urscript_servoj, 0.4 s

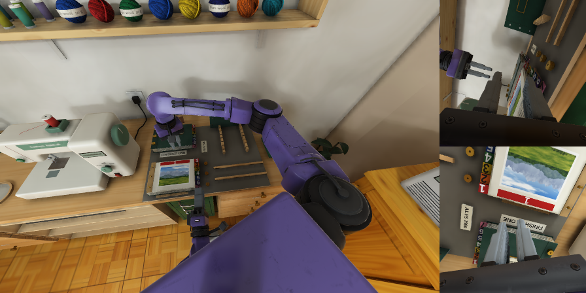R joints 83 25 98 84 -59 -115 94, 544 -74 914, 0 1 -100, -4 100 1, 16. L joints 1 26 101 114 108 -64 -153, 326 -73 836, 90 -43 6, 1 -11 -99, 36. Torso joints 718. Base. Head -31 54. Camera 113 -38 1424, 50 -31 -81, -52 -85 0
servoj([1.4405, 0.4418, 1.7141, 1.4710, -1.0297, -2.0083, 1.6443]) # right
rq_move(212) # right
servoj([0.0133, 0.4504, 1.7588, 1.9918, 1.8803, -1.1157, -2.6730]) # left
rq_move(158) # left
set_torso([0.718])
set_base([0.000, 0.000, 0.0000])
set_head([-0.5455, 0.9390])

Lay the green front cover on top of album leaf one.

servoj([1.4511, 0.6769, 1.8283, 1.5002, -0.9197, -2.1635, 1.1925]) # right
servoj([0.1861, 0.6248, 1.6923, 2.0171, 1.5572, -1.1030, -2.2565]) # left
set_base([0.000, 0.000, -0.0003])
